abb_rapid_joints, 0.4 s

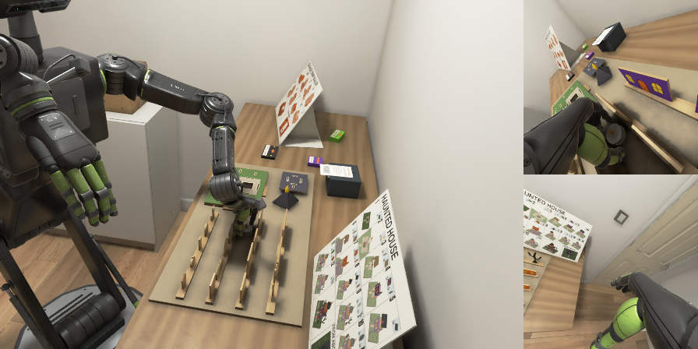R joints 102 46 -65 95 -107 97 -135, 534 -228 428, 0 0 -100, 100 0 0, 96, tips 15 -12 123, 21 106 124, 4 106 125, -13 107 122, -28 104 102. L joints 72 34 -96 81 56 -102 146, 500 284 31, 0 0 -100, 8 -100 0, 32, tips 15 -14 125, 15 -79 125, 6 -44 75, -10 -40 66, -22 -39 60. Torso joints 454. Base. Camera 1039 -524 806, -45 73 -52, 83 56 7
T_ROB_R: MoveAbsJ [101.6,45.7,-65.3,95.2,-107.0,97.1,-135.5], vmax, fine, tool0;
T_ROB_R: g_MoveTo 96.0;
T_ROB_R: Set_thumb [14.9,-12.0,123.1];
T_ROB_R: Set_index [21.1,105.6,124.2];
T_ROB_R: Set_middle [3.9,106.3,125.3];
T_ROB_R: Set_ring [-12.5,106.7,121.6];
T_ROB_R: Set_little [-28.1,104.3,102.2];
T_ROB_L: MoveAbsJ [71.6,34.0,-96.1,81.3,56.2,-102.4,146.2], vmax, fine, tool0;
T_ROB_L: g_MoveTo 32.2;
T_ROB_L: Set_thumb [15.2,-14.4,124.7];
T_ROB_L: Set_index [14.8,-79.1,125.4];
T_ROB_L: Set_middle [6.1,-44.0,74.6];
T_ROB_L: Set_ring [-9.9,-39.9,65.9];
T_ROB_L: Set_little [-21.7,-39.0,59.7];
Set_torso [453.9];
Set_base [0.0,0.0,0.0];

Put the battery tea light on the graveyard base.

T_ROB_L: g_MoveTo 18.8;
T_ROB_L: Set_thumb [15.3,-24.7,124.8];
T_ROB_L: Set_index [14.9,-70.4,125.5];
T_ROB_L: Set_middle [6.1,-44.0,74.7];
T_ROB_L: Set_ring [-10.0,-39.9,66.0];
T_ROB_L: Set_little [-21.4,-39.0,59.8];
Set_base [0.0,0.2,0.0];
